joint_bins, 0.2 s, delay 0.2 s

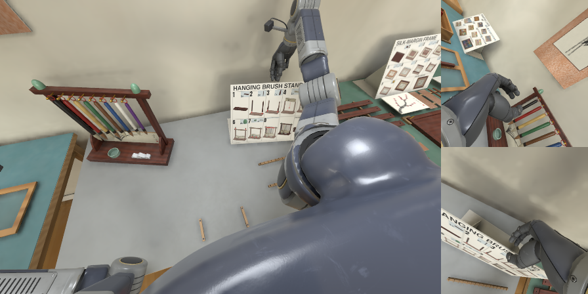R joints 53 85 -40 34 43 -103 -4, 501 -569 282, -45 22 -87, 78 -39 -50, 22, tips 15 28 125, 24 65 126, 6 65 126, -10 40 66, -22 39 60. L joints 24 16 28 109 61 -66 38, 510 381 339, 76 -65 -3, -65 -76 2, 22, tips 15 -29 124, 24 -65 125, 6 -65 125, -10 -41 66, -21 -39 60. Torso joints 566. Base. Head -30 57. Camera 94 -37 673, 46 -27 -84, -51 -86 0

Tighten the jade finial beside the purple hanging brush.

132 122 127 137 128 128 131 30 128 129 128 128 127 128 128 127 128 128 128 128 128 128 128 128 129 128 128 127 127 129 58 128 128 128 128 128 128 128 128 128 128 128 128 128 128 128 127 128 128 128 128 128
